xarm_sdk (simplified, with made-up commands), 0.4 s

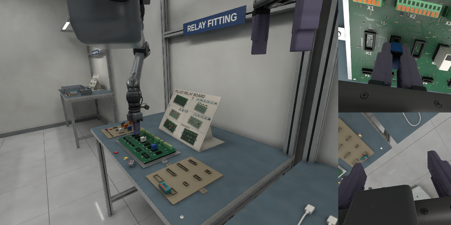R 330 -360 462, 0 0 -100, 0 -100 0, 94. L 15 321 54, 0 0 -100, 47 -88 0, 14. Base. Camera 94 -671 443, 11 95 -28, 99 -13 -4
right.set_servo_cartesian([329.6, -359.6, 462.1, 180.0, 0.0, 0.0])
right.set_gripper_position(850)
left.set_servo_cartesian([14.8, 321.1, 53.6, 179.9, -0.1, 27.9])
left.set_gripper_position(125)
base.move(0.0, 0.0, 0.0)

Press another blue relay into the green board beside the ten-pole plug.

right.set_servo_cartesian([329.3, -359.6, 462.0, 180.0, 0.0, 0.0])
left.set_servo_cartesian([14.0, 321.5, 48.0, 180.0, 0.6, 27.9])
left.set_gripper_position(0)
